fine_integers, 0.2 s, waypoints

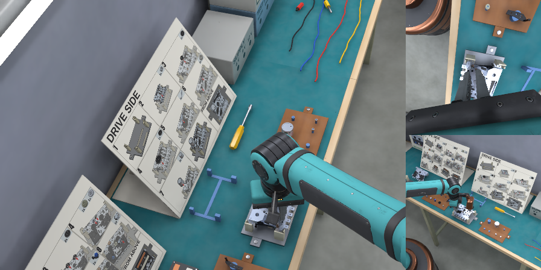R 558 -118 857, 0 0 -100, 74 67 0, 11. Camera 178 419 2014, 45 -42 -79, -77 -63 -10
55815,-11761,85746,-12666,-28743,-35,1138

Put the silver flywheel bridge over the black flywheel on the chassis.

55817,-11705,84440,-12701,-28739,-22,800
